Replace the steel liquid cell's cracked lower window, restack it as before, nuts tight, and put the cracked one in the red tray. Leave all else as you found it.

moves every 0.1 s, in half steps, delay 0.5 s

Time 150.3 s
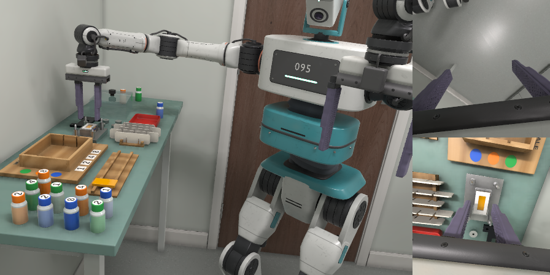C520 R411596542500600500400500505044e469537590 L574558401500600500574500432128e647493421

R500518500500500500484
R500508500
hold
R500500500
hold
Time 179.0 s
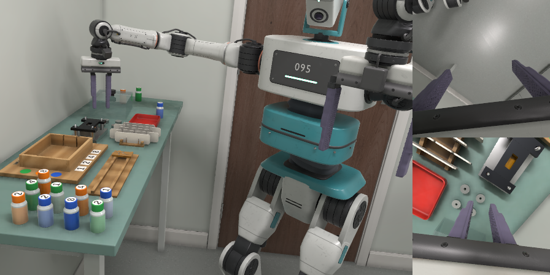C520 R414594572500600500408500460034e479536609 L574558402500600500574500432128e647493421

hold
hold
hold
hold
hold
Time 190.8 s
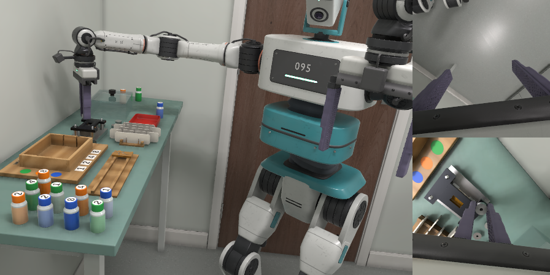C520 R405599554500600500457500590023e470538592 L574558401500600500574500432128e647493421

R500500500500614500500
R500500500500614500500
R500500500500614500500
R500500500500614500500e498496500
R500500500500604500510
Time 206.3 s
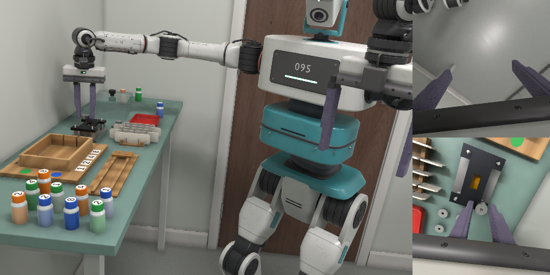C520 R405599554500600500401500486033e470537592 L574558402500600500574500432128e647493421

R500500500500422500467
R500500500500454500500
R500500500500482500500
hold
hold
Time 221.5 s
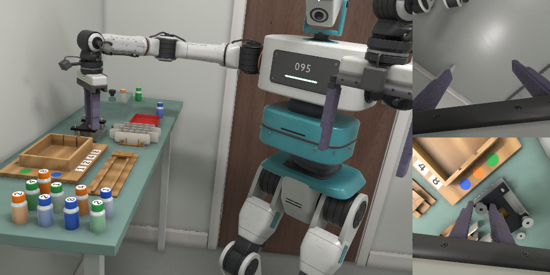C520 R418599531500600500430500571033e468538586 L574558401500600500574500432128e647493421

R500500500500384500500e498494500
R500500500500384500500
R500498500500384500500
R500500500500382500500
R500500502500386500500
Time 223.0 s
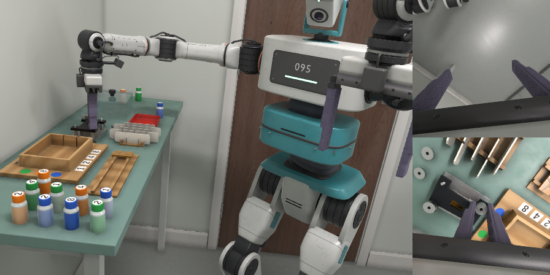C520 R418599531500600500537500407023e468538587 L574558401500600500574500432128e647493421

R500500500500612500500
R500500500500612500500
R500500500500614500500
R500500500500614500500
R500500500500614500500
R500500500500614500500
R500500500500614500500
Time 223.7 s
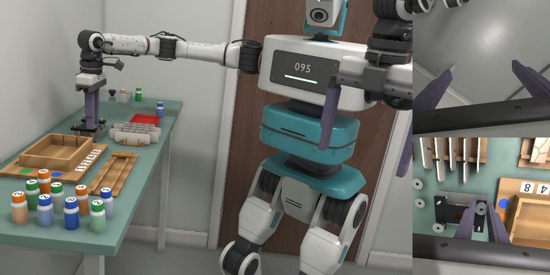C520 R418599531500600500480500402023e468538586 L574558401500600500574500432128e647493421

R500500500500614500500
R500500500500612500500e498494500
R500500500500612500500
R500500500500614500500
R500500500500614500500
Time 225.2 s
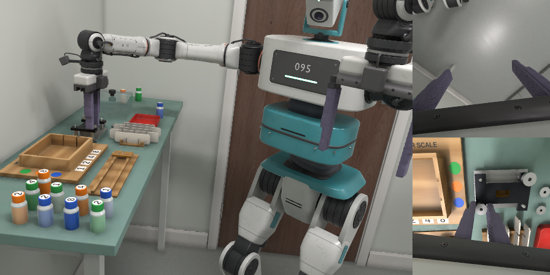C520 R417599531500600500523500597023e468539586 L574558401500600500574500432128e647493421

R500500500500566500500
R500500500500522500500
hold
R500500500500492500500
R500500500500450500500
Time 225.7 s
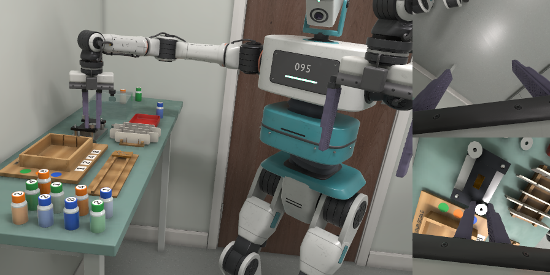C520 R417599531500600500597500525023e468539586 L574558401500600500574500432128e647493421

R500500500500406500500
R500500500500386500500
R500502500500384500500
R500502500500384500500e498492500
R500500500500384500500
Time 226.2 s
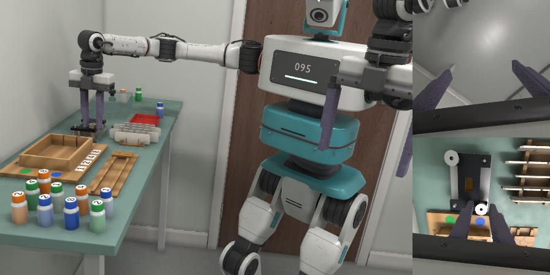C520 R417599531500600500599500487033e468539586 L574558401500600500574500432128e647493421

R500498500500384500500
R500500502500382500500
R500500500500382500500
R500500500500384500500
R500500500500384500500
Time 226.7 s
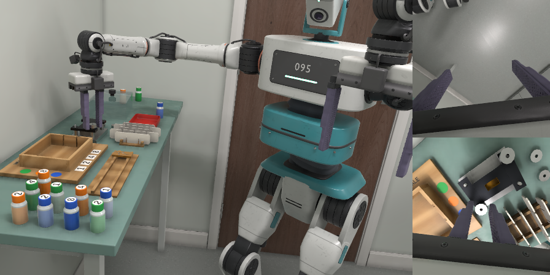C520 R418599531500600500563500578033e468539586 L574558401500600500574500432128e647493421

R500500500500384500500
R500500500500384500500
R500500500500384498500
R500500500500384498500e500494500
R500500498498382500500
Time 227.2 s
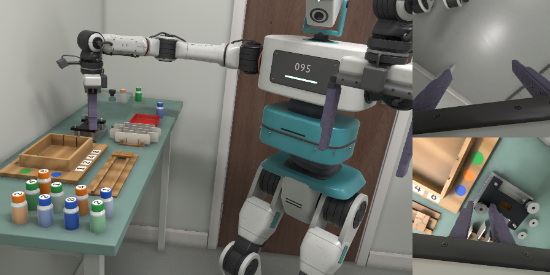C520 R418599531500600500457500590033e468539586 L574558401500600500574500432128e647493421

R500500500498382500500
R500500502500384500500
R500500500500384500500
R500500500500384500500
R500500500500384500500
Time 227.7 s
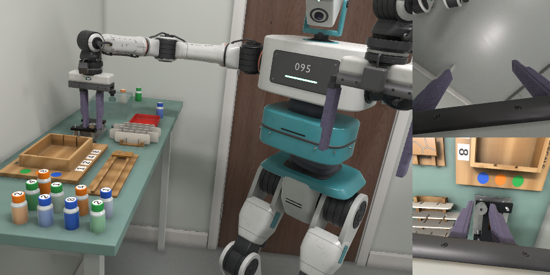C520 R418599531500600501400500501033e468538586 L574558401500600500574500432128e647493421

R500500500500386500500
R500500500500400500500
R500500500500422500467e498494500
R500500500502454500500
R500500500500482500500
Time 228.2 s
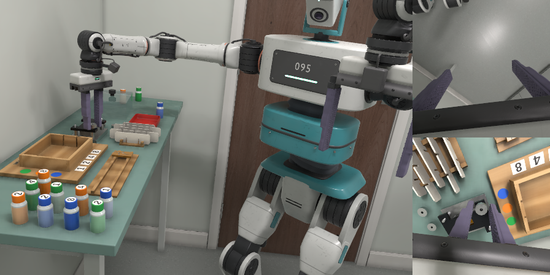C520 R418599531500600500456500410033e468538586 L574558401500600500574500432128e647493421

R500500500500496500500
hold
hold
hold
hold
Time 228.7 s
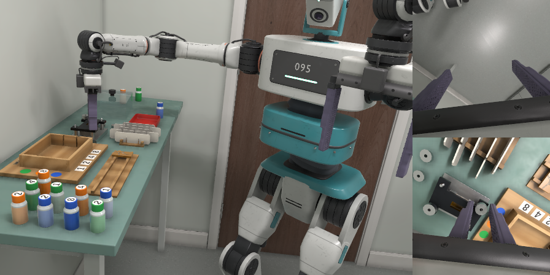C520 R418599531500600500535500406029e468538586 L574558401500600500574500432128e647493421

R500500500500550500500
R500500500500598500500
R500500500500612500500
R500500500500612500500
R500500500500614500500
R500500500500614500500
R500500500500614500500e498494500
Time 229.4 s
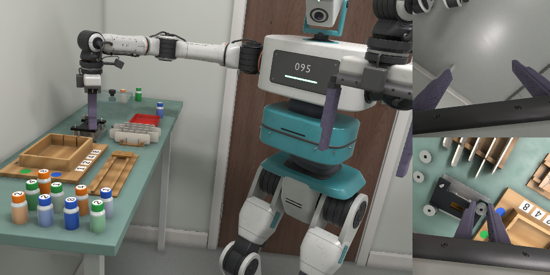C520 R418599531500600500532500405023e468538586 L574558401500600500574500432128e647493421

R500500500502614500500
R500500500502614500500
R500500500500612500500
R500500500500612500500
R500500500500614500500
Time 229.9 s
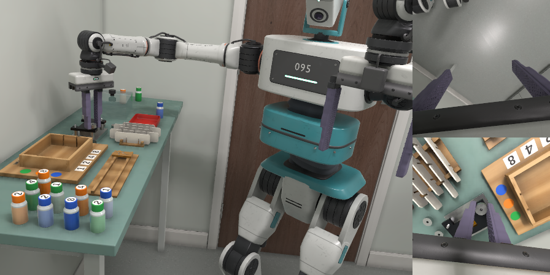C520 R418599531500600500432500427023e468539586 L574558401500600500574500432128e647493421

R500500500500614500500
R500500500500614500500
R500500500500614500500
R500500500500614500500e500496502
R500500500500614500500
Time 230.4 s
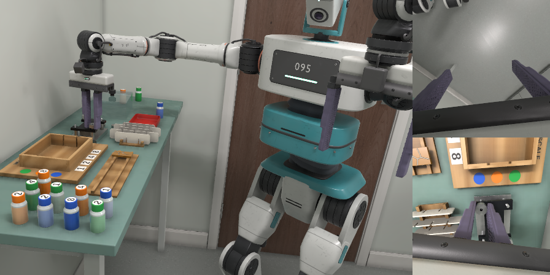C520 R417599531500600500404500527023e468538586 L574558401500600500574500432128e647493421

R500500500500614500500
R500500500500612500500
R500500500500612500500
R500500500500614500500
R500500500500614500500
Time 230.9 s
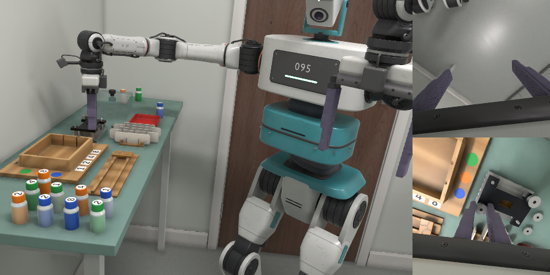C520 R417599531500600500490500600023e468539586 L574558401500600500574500432128e647493421

R500500500500614500500e498494500
R500500500500606500510
R500500500500566500500
hold
hold
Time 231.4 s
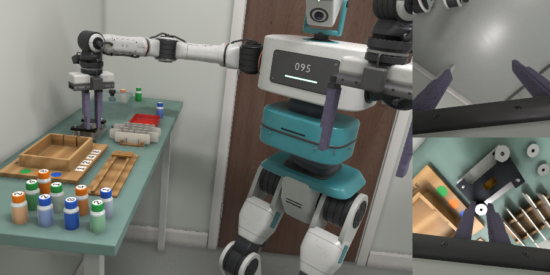C520 R417599531500600499584501555023e468539587 L574558401500600500574500432128e647493421

hold
hold
R500500500500492500500
R500500500500450500500
R500500500500406498500
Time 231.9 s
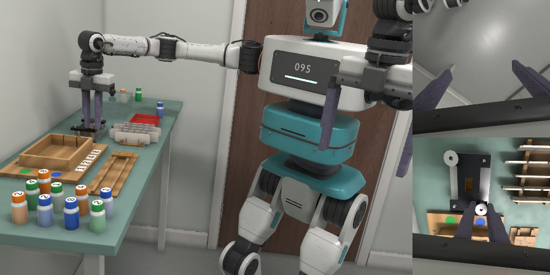C520 R418599531499600500599500485023e468539587 L574558401500600500574500432128e647493421

R500500500500388500500
R500500500500384500500
R500500500500384500500
R500500500500384500500
R500500500500384500500
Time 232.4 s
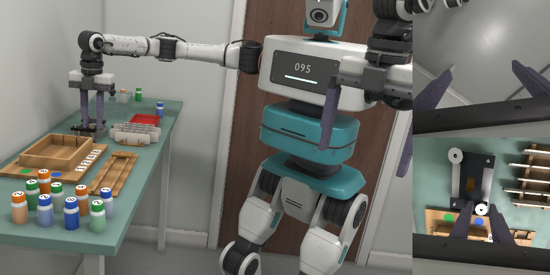C520 R417599531499600500600501502033e468539587 L574558401500600500574500432128e647493421

R500500498500382500500e500496500
R500500500500382500500
R500500500498384500500
R500500500498384500500
R500500500500384500500
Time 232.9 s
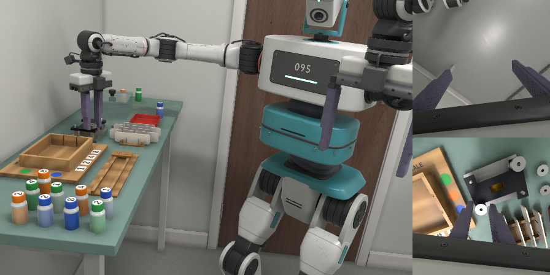C520 R417599531500600500544500590033e468539586 L574558401500600500574500432128e647493421

R500500500500384500500
R500500500500384500500e500494502
R500500500500384500500
R500500500500384500500
R500500502500382500500
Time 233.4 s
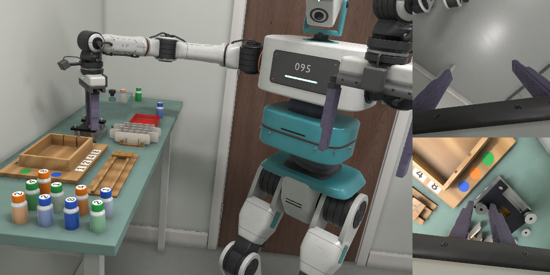C520 R418599531500600500438500578033e468539586 L574558401500600500574500432128e647493421

R500500502500382500500
R500500500500384498500
R500500500500384498500
R500500498500384500500
R500500500500386500500
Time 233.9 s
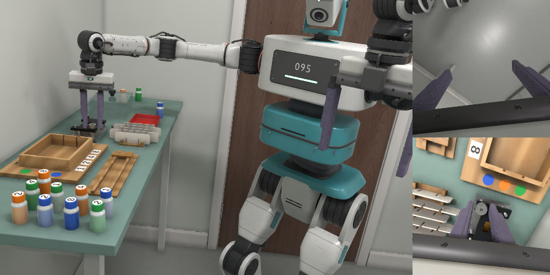C520 R418599531500600500402500478033e468538586 L574558401500600500574500432128e647493421

R500500500500402500500e500494502
R500500500500422500467
R500500500500454500500
R500500500500482500500
hold
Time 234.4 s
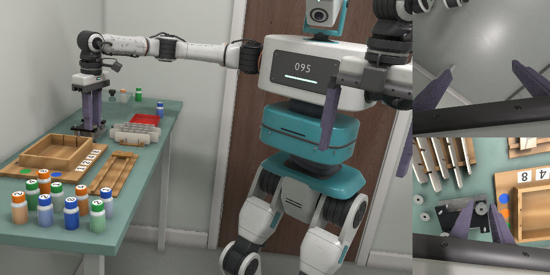C520 R418599531500600500466500406033e468539586 L574558401500600500574500432128e647493421

hold
hold
hold
R500500500500548500500
R500500500500598500500
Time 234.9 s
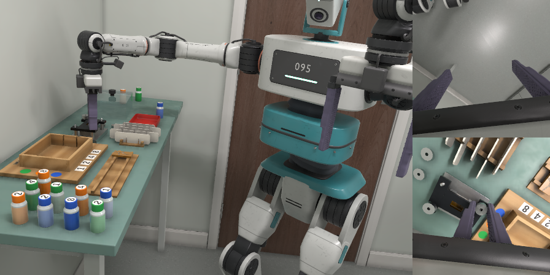C520 R418599531500600500536500407024e468538586 L574558401500600500574500432128e647493421

R500500500500612500500
R500500500500612500500
R500500500500614500500
R500500500502614500500
R500500500502614500500e498494498
R500500500500614500500
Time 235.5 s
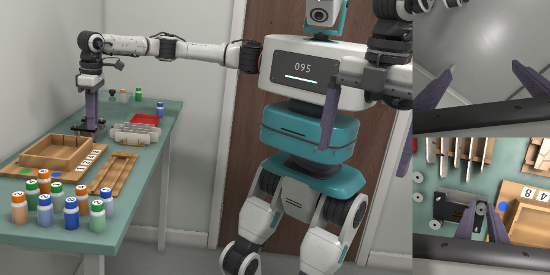C520 R418599531500600500490500400023e468538586 L574558401500600500574500432128e647493421

R500500502500614500500
R500500502500614500500
R500500500500614500500
R500500500500614500500
R500500500500612500500
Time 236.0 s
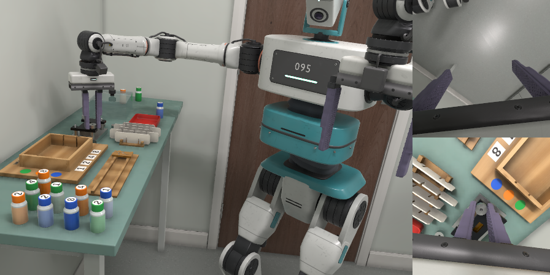C520 R418599531500600500407500463023e468538586 L574558401500600500574500432128e647493421

R500500500500612500500
R500500500500614500500e498494500
R500500500500614500500
R500500500500614500500
R500500500500614500500
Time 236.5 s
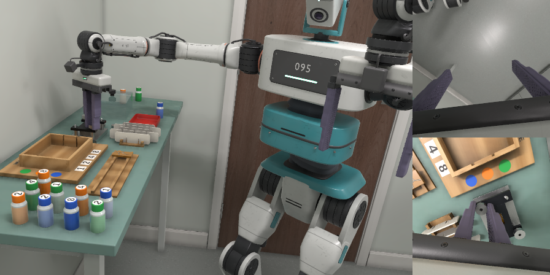C520 R417599531500600500424500565023e468539586 L574558401500600500574500432128e647493421

R500500500500614500500
R500500500500614500500
R500500500500612500500
R500500500500612500500
R500500500500614500500
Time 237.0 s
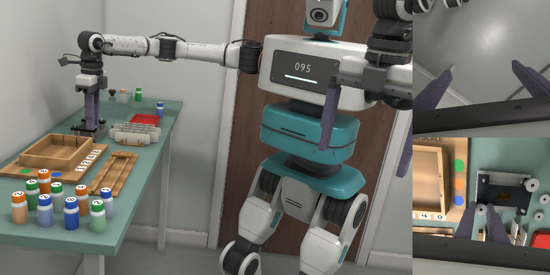C520 R417599531500600499523501597023e468538587 L574558401500600500574500432128e647493421

R500500500500606500510e498494500
R500500500500566500500
hold
hold
R500500500500500498500
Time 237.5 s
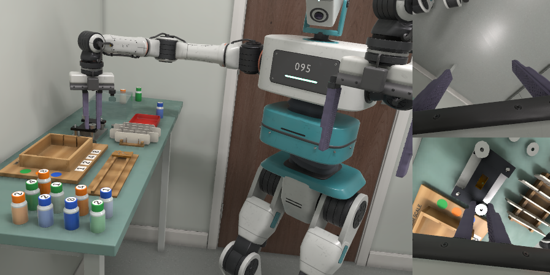C520 R417599531499600500597501525023e468539587 L574558401500600500574500432128e647493421

hold
R500500500500492500500
R500500500500450500500
R500500500500406500500
R500500500500388500500
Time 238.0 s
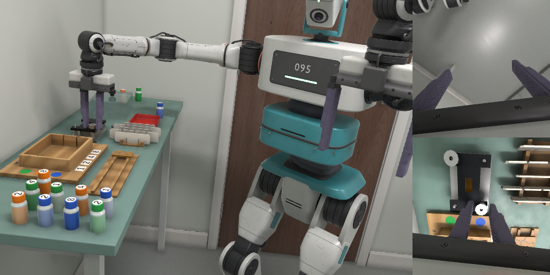C520 R417599531500600500599500485033e468538587 L574558401500600500574500432128e647494421

R500500500500384500500
R500500500500382500500
R500500498498382500500
R500500498498384500500
R500500500500384500500
